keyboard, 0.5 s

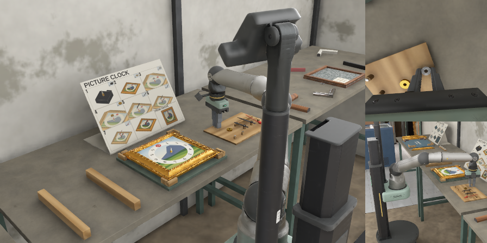R 125 742 1552, 0 100 0, -48 0 88, 20. Base. Camera 764, -1 42 91, 100 3 0

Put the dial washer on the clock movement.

> a39 r54 s51 x4
